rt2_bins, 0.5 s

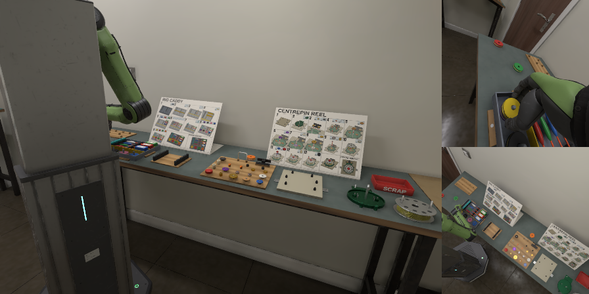R 348 -271 35, 0 0 -100, 96 -29 0, 47, tips 15 14 124, 24 76 125, 6 76 126, -10 43 55. Base. Camera -925 184 455, 64 -70 -32, -73 -68 3

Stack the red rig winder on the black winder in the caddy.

0 128 128 136 128 128 128 119 128 129 128 128 129 128 128 129 128 128 128 132 128 128 128
